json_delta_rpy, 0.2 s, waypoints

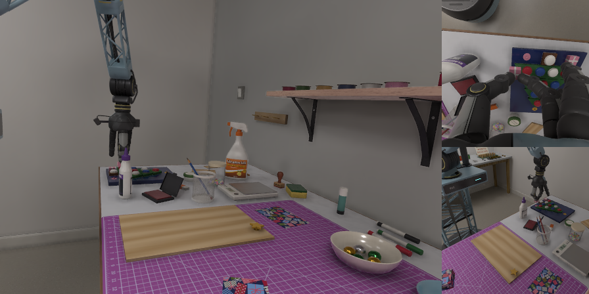R 511 432 114, 0 -1 -100, 6 100 -1, 4, tips 0 -13 175, 30 98 175, 0 15 178, -30 108 170. Camera 329 -695 344, 48 86 -15, 88 -48 7

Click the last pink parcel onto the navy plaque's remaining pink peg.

{"arm": {"position": {"x": -19.2, "y": 34.5, "z": -40.4}, "rotation": {"roll": 0.4, "pitch": -0.3, "yaw": -0.3}, "grip": 0.00, "thumb": {"thumb_x": 0.0, "thumb_y": 7.2, "thumb_z": -3.4}, "index": {"index_x": 0.0, "index_y": -0.1, "index_z": 0.1}, "middle": {"middle_x": 0.0, "middle_y": -11.6, "middle_z": -4.6}, "ring": {"ring_x": 0.0, "ring_y": 0.4, "ring_z": -0.7}}}
